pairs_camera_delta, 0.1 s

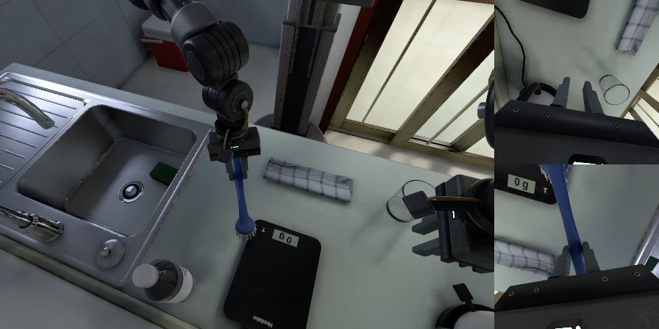R -23 24 572, 6 72 69, -99 13 -5, 23. L 290 124 381, 2 52 85, 33 -81 49, 26. Camera 1379, -3 -52 -85

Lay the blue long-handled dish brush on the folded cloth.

R: position x=+43 y=-7 z=+5 rotation rx=-0.5 ry=-8.4 rz=-13.7 grip=-22 | L: position x=+0 y=+0 z=+0 rotation rx=-0.1 ry=+0.1 rz=+0.0
